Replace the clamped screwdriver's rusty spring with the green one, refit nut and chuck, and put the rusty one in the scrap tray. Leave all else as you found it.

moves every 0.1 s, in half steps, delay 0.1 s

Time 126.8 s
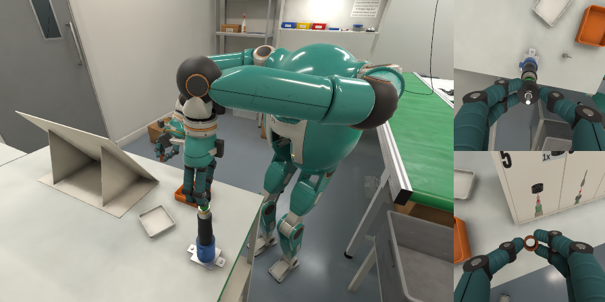C532 R441616420459584464425491566012t500485645i512514646m488514646e461553515 L487581336500600499539501592021t500520645i512483646m488481647e562532342

Rt500506498i500497499m500497500 L507500499499604499500
L507500499499606499500
L506500498499598499500
L504500499500562497500
Ri500496499m500495498
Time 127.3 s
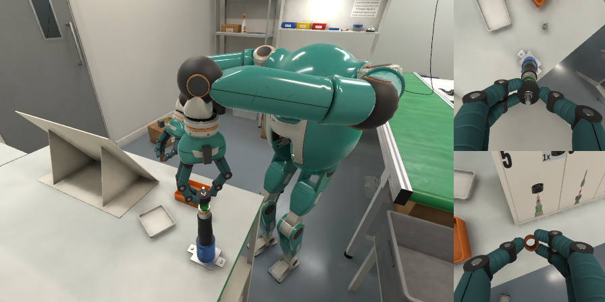C532 R441616421459584464425491566012t500485645i512514647m488515647e461553515 L488581336500600500597500526021t500520645i512483647m488481647e563532342

L500500500500492500500
hold
hold
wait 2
L501500499500502500500t500494498i500507498m500507498
Lt500499500i500502500m500502500
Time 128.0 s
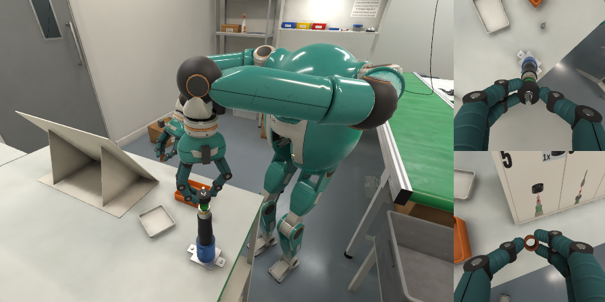C532 R441616421459584464425491566012t500485645i512514647m488514647e461553515 L488581336500600500596500527021t500520645i512483646m488481647e562532342

L501498499500504500500t500501500i500499500m500499500
Lt500502500i500498500m500497500
L500488500500500500500t500503500i500497500m500496500
L501476501500498500500t500504500i500496500m500496500
L500460503500498500500t500503500
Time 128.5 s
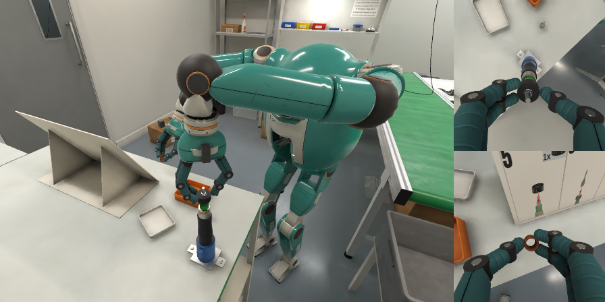C532 R441616420459584464425491566012t500485645i512514647m488514647e461553515 L488579336500600500597500525027t500524645i512480647m488478647e562532343

L501452504501494501500t500501500i500495500m500497500
L500448521506476510500
L500458543513458521500t500501500
L505494563516450524500
L511536579517448522500
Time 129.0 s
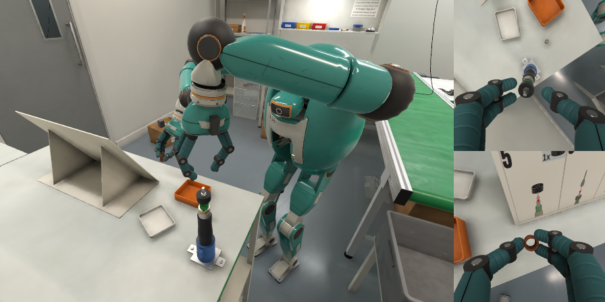C532 R441616421459584464425491566012t500485645i512514647m488514647e461553515 L488568343489599504589507546034t500526645i512475647m488474647e566527341

L518568578516454521500
L523580568514460519500
L528590555513464518500
L530594546513466518500
L533598537513466518500
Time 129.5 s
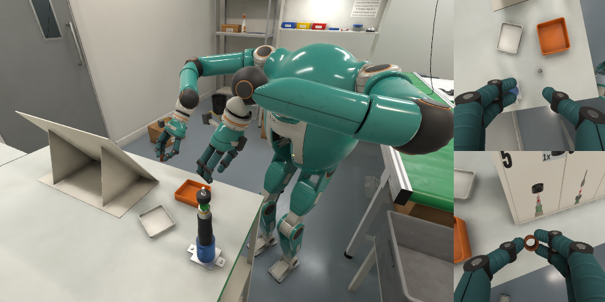C532 R441616421459584464425491566012t500485645i512514647m488514647e461553515 L494588361469595509562513577035t500527645i512475647m488474647e581539332

L535600528513466518500
L533594519514464519500
L528580513514464522500
L518554505512472519500
L508528501508482515500
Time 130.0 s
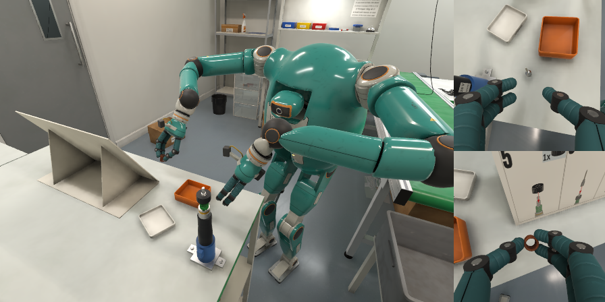C532 R441616420459584464425491566012t500485645i512514647m488514647e461553515 L501611367450586507531510594035t500527645i512475647m488474647e596554329

L501508499504490507500
hold
hold
hold
L494508500t500499500i500502499m500502499
L490518501t500495499i500505499m500505499
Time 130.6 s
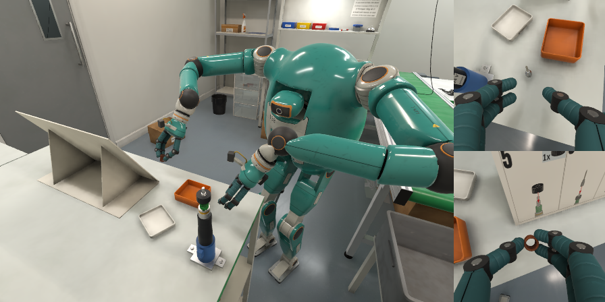C532 R441616420459584464425491566012t500485645i512514647m488514647e461553515 L502613367446584506525509596035t500527645i512475647m488474647e600557329

L482534500t500499500i500502500m500502500
L473544503t500495499i500504499m500504499
L469550504t500499500i500501500m500501500
L469552504t500497499i500503499m500503499
L472546501t500500501i500499501m500500501
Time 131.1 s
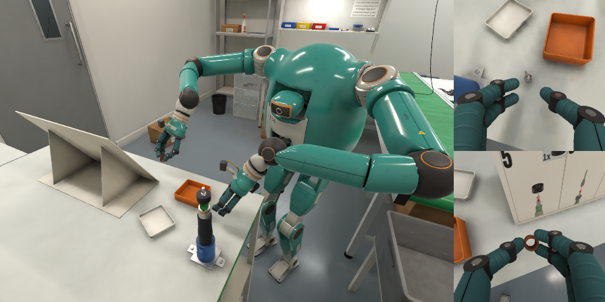C532 R441616420459584464425491566012t500485645i512514647m488514647e461553515 L496622368446584506525509596027t500523645i512479646m488478646e595564331

L474538501t500498500i500502500m500502500
L481530503t500494499i500505499m500504499
L489520502t500501500i500499500m500499500
L494510500
Lt500504501
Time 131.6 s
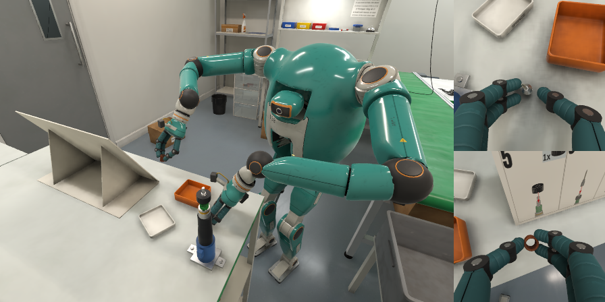C532 R441616420459584464425491566012t500485645i512514647m488514647e461553515 L490631368446584506525509596020t500519644i512482646m488481646e590570334

Lt500502501
hold
Lt500497500i500504500m500503500
Lt500495500m500504500
Li500504500m500504500
Lt500496500i500504500m500504500
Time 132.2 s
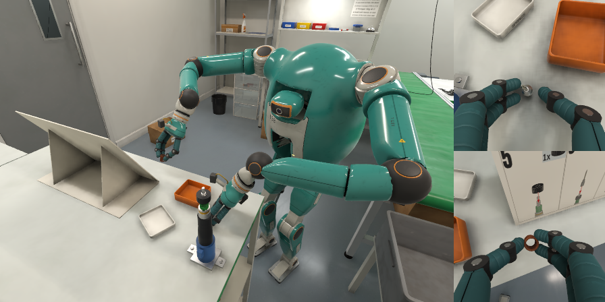C532 R441616420459584464425491566012t500485645i512514647m488514647e461553515 L490632368446584506525509596021t500520645i512481646m488481646e590570334

Lt500496500i500504500m500504500
Lt500496500i500504500m500504500
Lt500496500i500504500m500504500
Lt500496500i500504500m500504500
Lt500496500i500505500m500504500
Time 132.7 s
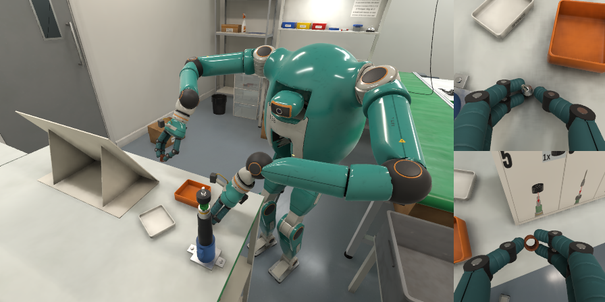C532 R441616421459584464425491566012t500485645i512514647m488514647e461553515 L490632368446584506525509596011t500514645i512486646m488486646e590570334

Lt500496500i500502500m500504500
Lt500501500i500499500m500504500
Lm500504501
Lm500505500
Lt500497499i500503499m500501499
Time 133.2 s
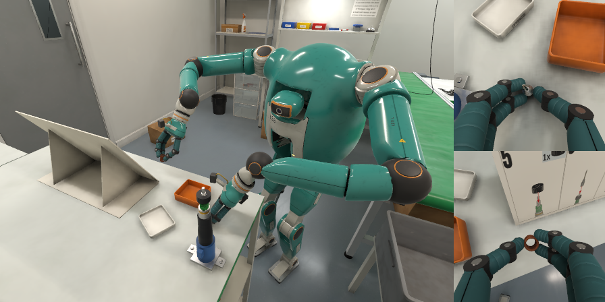C532 R441616420459584464425491566012t500485645i512514647m488514647e461553515 L490632368446584506525509596008t500514646i512486647m488491647e590570334

Lt500492497i500506498m500503497
Lt500490496i500508497m500505497
Rt500505498i500497499m500494498 L500498500t500494498i500505498m500503499
L500490500i500506498
L500476500t500494498m500504499
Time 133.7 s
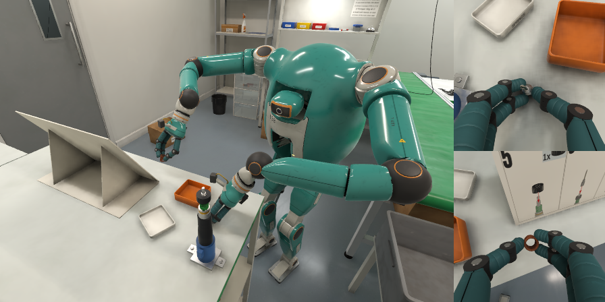C532 R441616420459584464425491566012t500485645i512514647m488514647e461553515 L490632368446584506525509596004t500511645i512487646m488492646e590570334

L501458499499494499500i500507498
L504444496497488497500
L512428489498484494500
L519414483499480496500t500493497i500508497e502446485
L521406476499480496500
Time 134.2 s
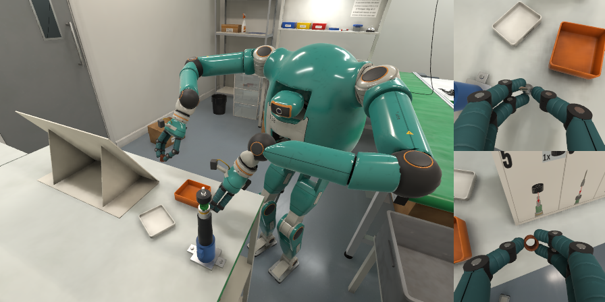C532 R441616420459584464425491566012t500485645i512514647m488514647e461553515 L492617366448585500516510598004t500511645i512487647m488493646e589564332

L520406471500480497500t500492497i500509497m500504498
L517404468499480499500i500509496
L518406466500480500500t500491496
L515408463501478499500
L511410458500476500500
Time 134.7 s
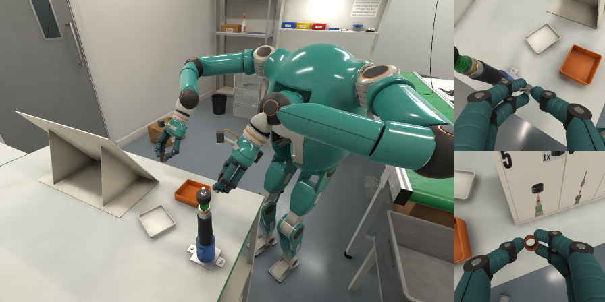C532 R441616420459584464425491566012t500485645i512514647m488514647e461553515 L497592357450586489497511599003t500511645i512488646m488493646e593549329

L506410452501472501500
L500416449500470503500
L492430449501466504500
L485448450500462506500
L481474463500468506500
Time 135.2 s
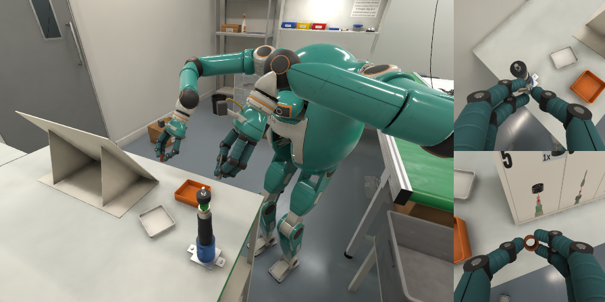C532 R441616420459584464425491566012t500485645i512514647m488514647e461553515 L497571344453585476469509595003t500510645i512488646m488493646e593538328

L483494478498476504500
L489502491499486501500
hold
hold
Lt500492497i500510496
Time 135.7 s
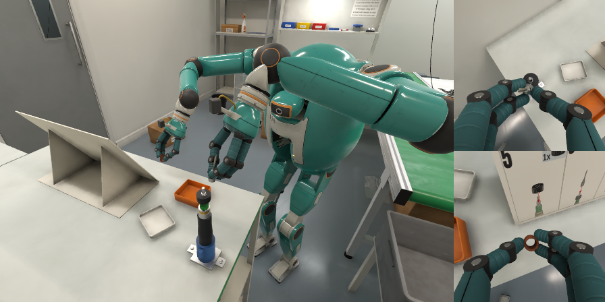C532 R441616420459584464425491566012t500485645i512514647m488514647e461553515 L494569339455584469455509589003t500510645i512488646m488493646e588537330

L499500499
L497502497501500501500
L493502495504500502500
L492502494505500503500
L490502495505500503500
L490502495504500502500
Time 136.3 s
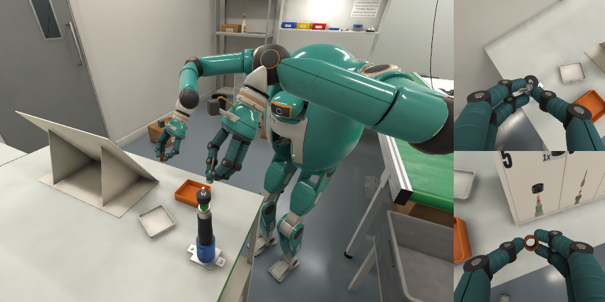C532 R441616420459584464425491566012t500485645i512514647m488514647e461553515 L493569339454584471455506589003t500511645i512488646m488493646e588537330

L489502497504500502500
L490502495504500502500m500503499
L492502494507500502500
L492502497
L492504497505500503500
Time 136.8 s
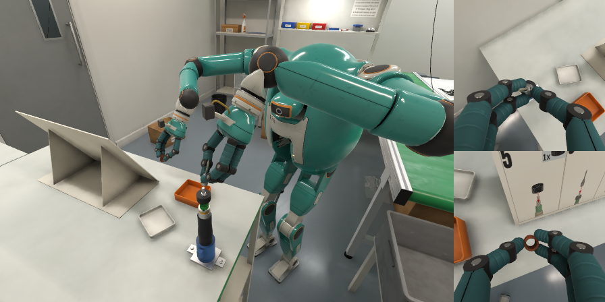C532 R441616421459584464425491566012t500485645i512514647m488514647e461553515 L490570337453585475454501589003t500511645i512488646m488493646e587538330

L492506497505500503500
L493508495504500502500
L495508497
L496510498
L499512499
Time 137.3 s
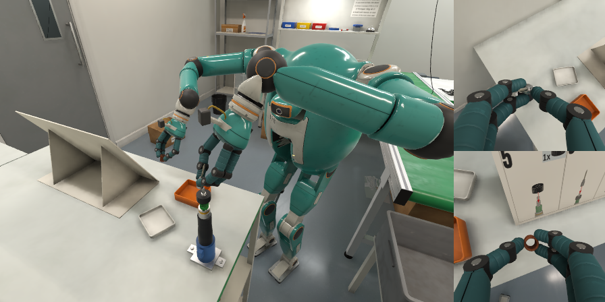C532 R441616420459584464425491566012t500485645i512514647m488514647e461553515 L488571337452585478455497589003t500511645i512488646m488493646e587540330

L500500500
hold
hold
hold
hold
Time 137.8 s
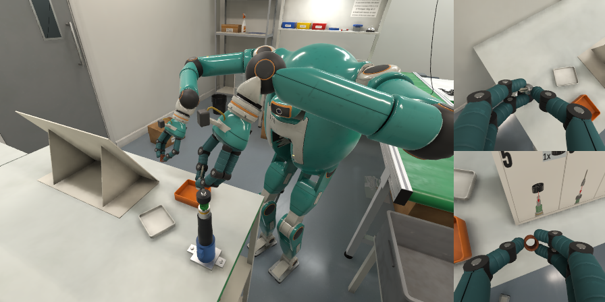C532 R441616420459584464425491566012t500485645i512514647m488514647e461553515 L488572337452585478455497589003t500511645i512488646m488493646e587540330

hold
L500496500
L503492500499500499500i500511495m500502499
L501492501495500491500
L501496504492500485500
L501498504490500480500
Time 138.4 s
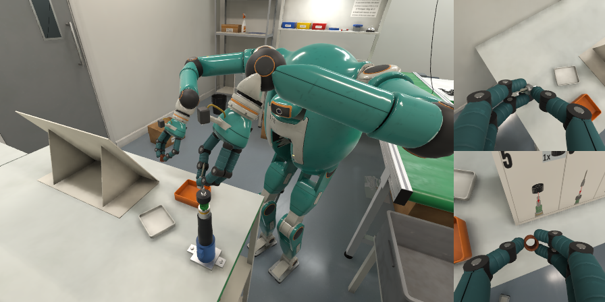C532 R441616420459584464425491566012t500485645i512514647m488514647e461553515 L488571337454586477455500589003t500511645i512488646m488493646e585539330

L503498503490500480500
L503500503493500483500
L501500501495500488500
hold
hold
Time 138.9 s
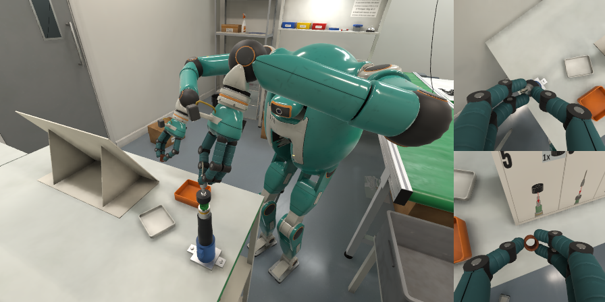C532 R441616421459584464425491566012t500485645i512514647m488514647e461553515 L489571337468590470456514589003t500511645i512488646m488493646e578535333

hold
L500502500
L500506500503500500500
L500510500504500502500
L500510500
L500512500
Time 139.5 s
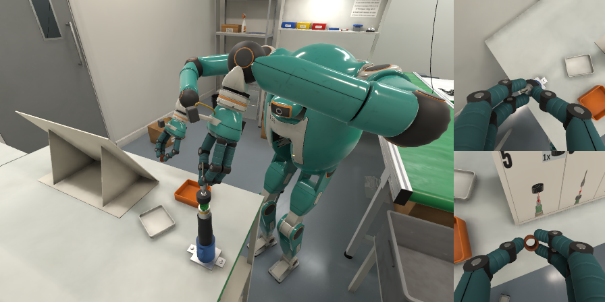C532 R441616420459584464425491566012t500485645i512514647m488514647e461553515 L489572337468590471456513589003t500511645i512488646m488493646e578536333

L500512500
L500512500t500494498i500508497m500501500
L500512500
L500512500
L500500500
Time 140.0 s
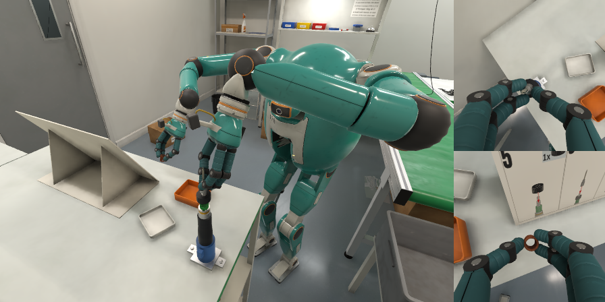C532 R441616420459584464425491566012t500485645i512514647m488514647e461553515 L489575337467590471456512589003t500511645i512488646m488493646e579537333

Lt500493497i500509497
hold
hold
hold
hold
